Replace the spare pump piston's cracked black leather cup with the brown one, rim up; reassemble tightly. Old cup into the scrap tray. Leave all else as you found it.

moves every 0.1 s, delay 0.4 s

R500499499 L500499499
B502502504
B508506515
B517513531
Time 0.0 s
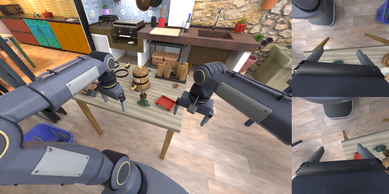C544 R544601319500600500414500551110e569536245 L458601339500600500414500551110e431538266

B524519544
B530525556
B534528563
B536530569
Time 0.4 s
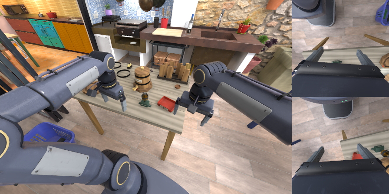C544 R544601319500600500414500551110e569536244 L457600339500600500414500551110e431538266

R500500499 B536531570
B536531569
B534529565
B529524555
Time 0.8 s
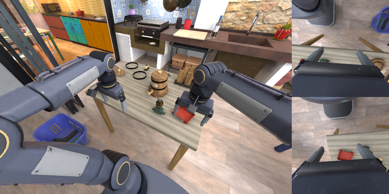C545 R544601319500600500414500551110e569536245 L457601339500600500414500551110e431538265

B523518543
B516512530
B508506515
hold
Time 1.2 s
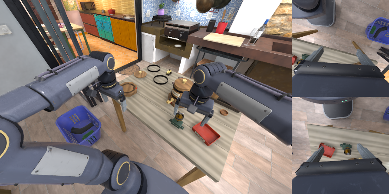C545 R544601318500600500414501551110e570536241 L457601339500600499414500551110e432538264

hold
hold
hold
hold
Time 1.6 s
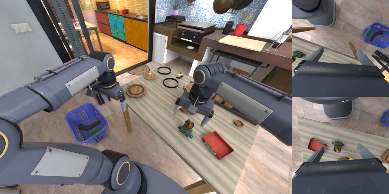C545 R544601318500600500414501551110e569536244 L458601338500600499414500551110e431538265

hold
R505500496500501500460 L507500498500501500460
R510502493500502500460 L515502498500501500460
R520504487500503500460 L528505497500502500460
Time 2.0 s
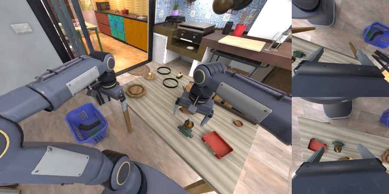C544 R544601319500600500414500551110e569536245 L457601339500600499414500551110e431538266

R528505483500504500500 L539507496500503500500
R536507478500506500500 L548508496500504500460
R539509476500506500460 L551508496501504500460
R541509475500506500463 L553509496500504499466
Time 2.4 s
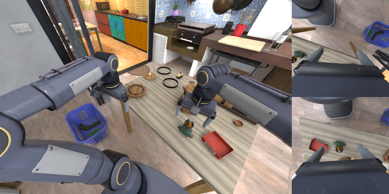C544 R547602317500600500415500553110e570536244 L462602339500600499415500552110e431537267

R541508476500507500500 L552509496500504499500
R541508475500507500500 L553510496500505499500
R540508475500506500500 L552509496501505499500
R540509476500506500500 L552509496500504499500
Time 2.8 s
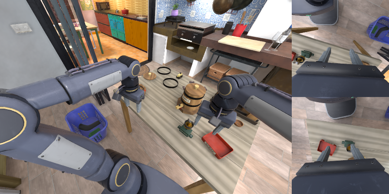C544 R562605308500600500419500559059e574535233 L483605337499600500418499557054e433536276

R540509476500507499500 L553509496500504500500
R536507478500506499500 L551509497501504500500
R530506481500505500500 L551509497500504499500
R521504487500504500500 L551509496500504499500
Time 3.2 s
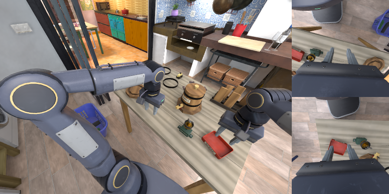C544 R580609297499600500426500567044e577535222 L506610336500600500422500563042e440536292

R513502492 L551510496500504499500
R506501495 L552509496500505499500
L551509497501505499500
L548509497501504500500
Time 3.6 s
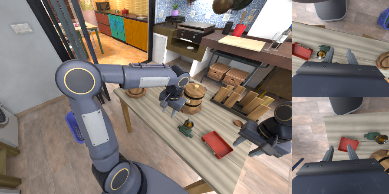C544 R595613289499600500432499573044e577535215 L529614335499600500426500567042e455538307

L541507498500503500500
L530505498500502499500
L518503499
L508501499500501499500
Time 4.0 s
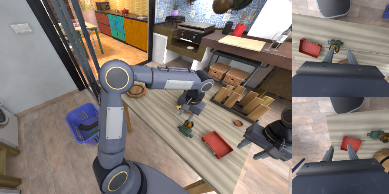C544 R598613287500600500433500574044e576535214 L554619333499600500431499572042e479544318

hold
hold
hold
hold
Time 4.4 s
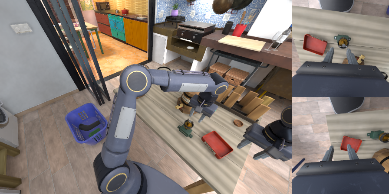C544 R597613287500600500433500574044e576535214 L563621332500600500433500574042e487548320

L498499499
R498498500
L498499499
hold
L499499500
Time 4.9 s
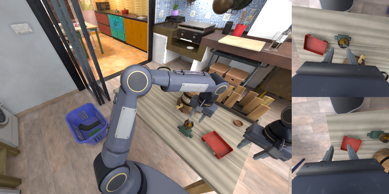C544 R597613287500600500433500574044e576535214 L563621332500600500433500574042e487548320

L499499500
hold
hold
hold
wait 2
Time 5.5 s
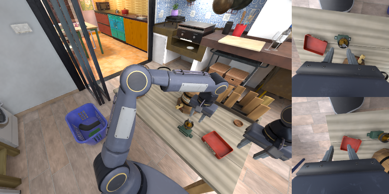C544 R597613287500600500433500574044e576535214 L563620332500600500433500574042e487548320

L502502500
L505506501
R499500499 L509511502501500500500
L512514503
L510514502
L506512501
L502509500
L499508500
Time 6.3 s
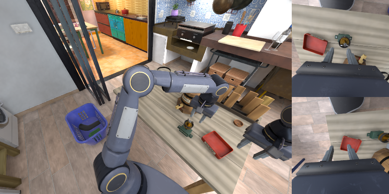C544 R597613287500600500433500574044e576535214 L566623333500600500433500574042e490549320

L495504502
L492501503
L490499502
L490499501
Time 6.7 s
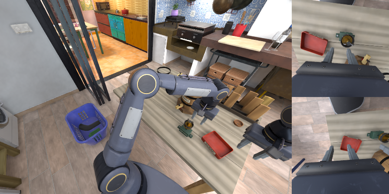C544 R597613287500600500433500574044e576535214 L569629334500600500433500574042e494552322

L491499499
L491499497
L492499496
L490499495
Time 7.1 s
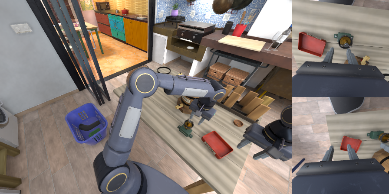C544 R597613287500600500433500574044e576535214 L566630335500600501433500574042e491551322

L492499496
hold
hold
hold
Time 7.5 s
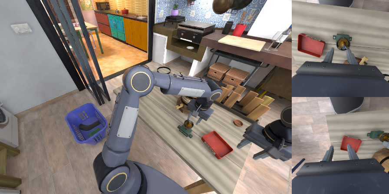C545 R597613287500600500433500574044e576535214 L563630334501600501433500574042e488550321

hold
L495499494
L492499489
L494499484
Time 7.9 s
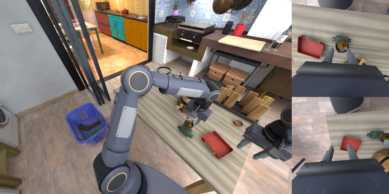C544 R597613287500600500433500574044e576535214 L562630333500600501433500574042e487549321

L499499482e499499499
L505499484e505502500
L511500489
L516500495
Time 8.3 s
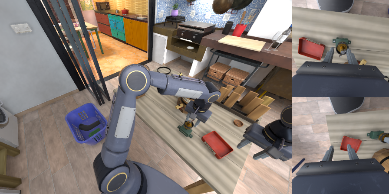C544 R597613287500600500433500574044e576535214 L560630331500600501433500574042e486548320

L518499503
L516499511
L512499516
L504499518
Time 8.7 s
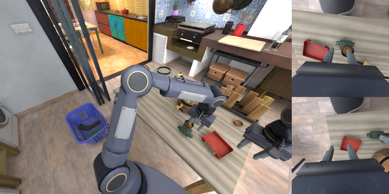C544 R597613287500600500433500574044e576535214 L563630325500600501433499574042e488548319

L496499517
L490500512
L484500508500500500500
L480500500
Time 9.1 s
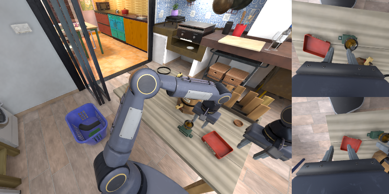C544 R597613287500600500433500574044e576535214 L569630331500600500433500574042e494552322

L480499493
L484499486
L489499481
L497499481
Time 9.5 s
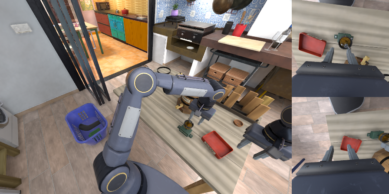C544 R597613287500600500433500574044e576535214 L565630334500600500433500574042e491552323

L505499484
L512499489
L516499494
L517499503
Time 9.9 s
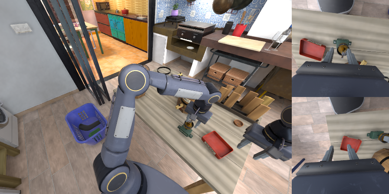C544 R597613287500600500433500574044e576535214 L560630328500600500433500574042e486547320

L516499510
L512499516
L506499518
L496499517
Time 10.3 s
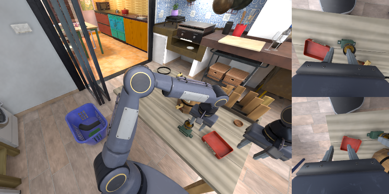C544 R597613287500600500433500574044e576535214 L565630325500600500433500574042e490548319

L489500513
L484499507
L481499500
L481499492
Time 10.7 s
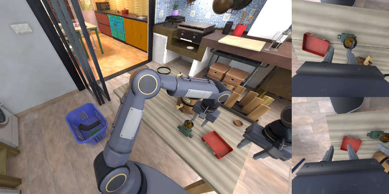C544 R597613287500600500433500574044e576535214 L569630332500600500433500574042e494552321

L483499486
L489499482
L496499481
L505499484
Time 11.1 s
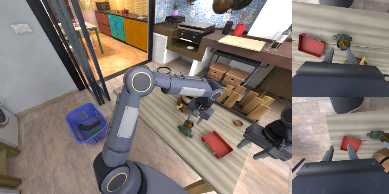C544 R597613287500600500433500574044e576535214 L563630334500600500433500574042e489550322

L512499488e510504501
L516499495
L518499502
L516499510
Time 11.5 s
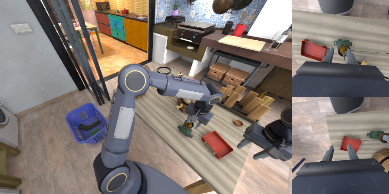C544 R597613287500600500433500574044e576535214 L560630327500600500433500574042e486547319

L512499515
L505500518
L497500518
L489499512
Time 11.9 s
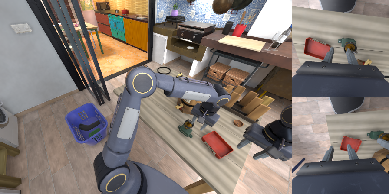C544 R597613287500600500433500574044e576535214 L568629327499600500433500574042e493550320

L484499507
L481499500
L480499493
L483499486
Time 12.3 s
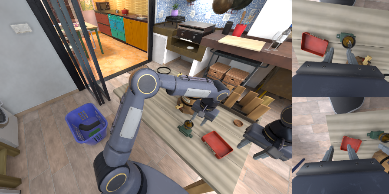C544 R597613287500600500433500574044e576535214 L569629333500600500433500574042e494552322

L488499482
L497499482
L505499484
L512499488
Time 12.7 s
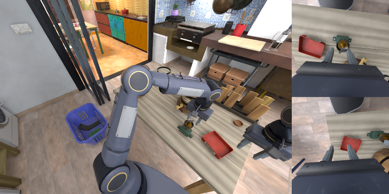C544 R597613287500600500433500574044e576535214 L561629332500600500433500574042e487549321

L517499494
L518499503
L516499510
L511500515
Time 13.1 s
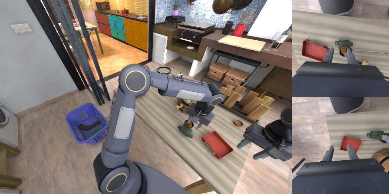C544 R597613287500600500433500574044e576535214 L562629325500600500433499574042e488548319

L505500517
L497499516
L490499512
L484499506
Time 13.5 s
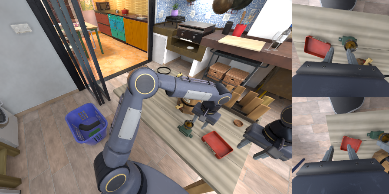C544 R597613287500600500433500574044e576535214 L569629329500600500433500574042e494551320

L481499499
L482499492e484493500
L485499486
L490499483
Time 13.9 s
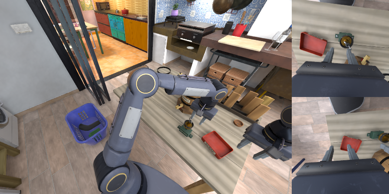C544 R597613287500600500433500574044e576535214 L567629334500600500433500574042e493552322

L496499484
L497500497
L496501512
R499499500 L498504517
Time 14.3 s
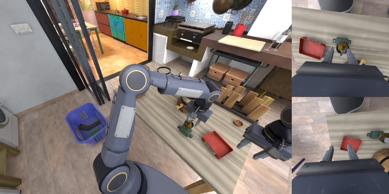C544 R597613287500600500433500574044e576535214 L560629330500600500433500574042e486549321

L502506514
L503506509
L502505504
hold
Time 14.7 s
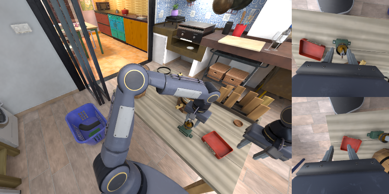C544 R597613287500600500433500574044e576535214 L559630331500600500433500574042e485548321

hold
L499499499500500500460
L499499499500500500460
L499499499500500500460
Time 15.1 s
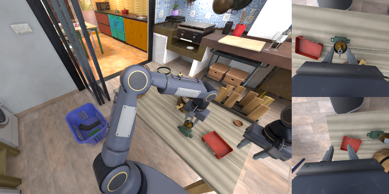C544 R597613287500600500433500574044e576535214 L560632335500600500433500574042e486550323

hold
hold
L499500500500500500468
hold
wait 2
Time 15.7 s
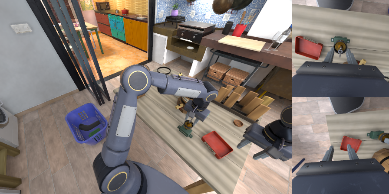C544 R597613287500600500433500574044e576535214 L560632334500600500433500574025e487550323

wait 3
L499500500500479500500
L499499500500458500500
L499499499500449500500
L499499499500452500500
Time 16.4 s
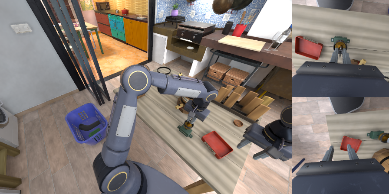C544 R597613287500600500433500574044e576535214 L560632335500600500433500574014e487550323

L499498500501471500500
L499497500501491499500
hold
L498499499500500500500
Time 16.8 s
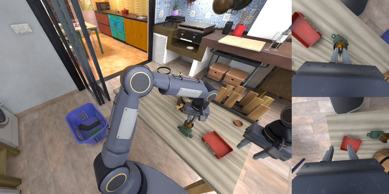C544 R597613287500600500433500574044e576535214 L560632335499600500403500523014e488548319

L499499499
hold
L499498500
L499493500
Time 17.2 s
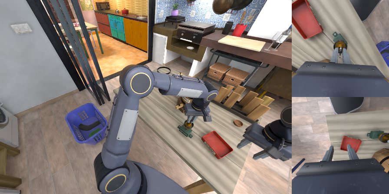C544 R597613287500600500433500574044e576535214 L560632335500600500400500507014e488547317

L497487502500499500500
L488486511500495500500
R498499500 L477489523500491500500e482498505
R495500504 L469496533500488500500
R491502510 L465501537500487500500
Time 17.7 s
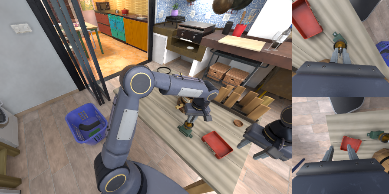C544 R597613287500600500433500574044e576535214 L560630335500600500400500507014e488546317

R484505520 L463503539500485500500
R476507528 L463504539500485500500
R471509534 L462504540500485500500
R469510538 L462503539500486500500
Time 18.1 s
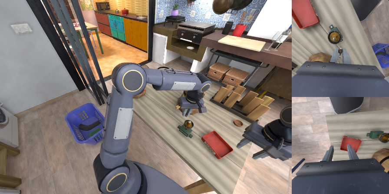C544 R596613288500600500433500574044e577535216 L550626346500600500400500492014e479545319

R469510538 L466503536501487500500
R468510539 L469503533501487500500
R469510538 L477502523500491500500
R469510537 L486501513500495500500
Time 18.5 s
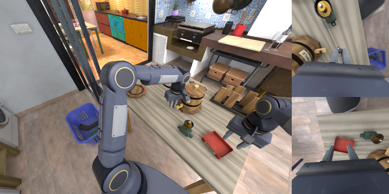C544 R587616300500600500433500574044e578535225 L536628362500600500404500472013e474545321

R469510537 L493500506
R471510535
R478513527
R486516517
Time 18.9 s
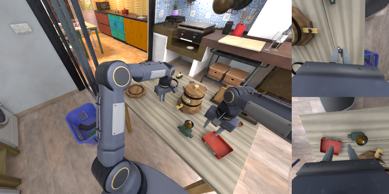C545 R574621317500600500433500574044e577537242 L524630375500600500410500456013e470547323

R493519508
R497521503
R500519500
R500513499
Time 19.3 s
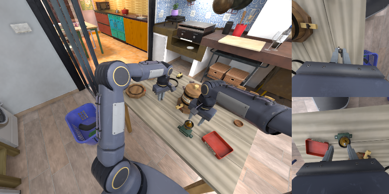C545 R562626332500600499433500574044e572542258 L522630377500600500411500454013e469547324

R500507498
hold
R501499499500501500500
R500499499500501500460
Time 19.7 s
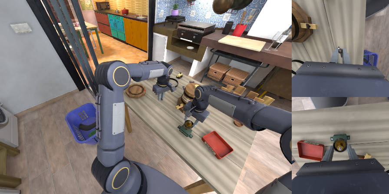C545 R560635334500600500433500574044e571544263 L522630377500600500411500454013e469547324

R500500499500500500460
R500500499500500500460
hold
R500499499500500500463
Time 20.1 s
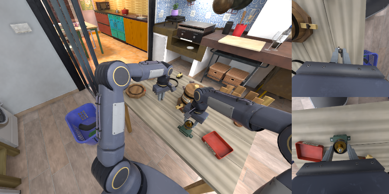C545 R560637334500600500433500574044e572545264 L522630377500600500411500454013e469547324

hold
hold
hold
hold
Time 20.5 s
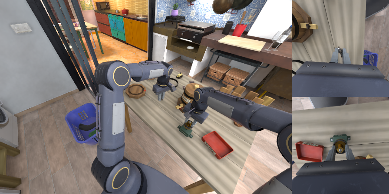C545 R560637334500600500433500574023e572545264 L522630377500600500411500454013e469547324

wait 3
R501498498 L501499499
hold
L501499498
hold
hold
R500494499
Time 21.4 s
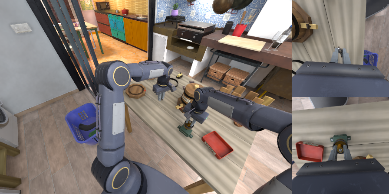C545 R561637334500600500433500574019e572545264 L522630377500600500411500454013e469547324

R500487499
R500478499
R501472497
R503472493
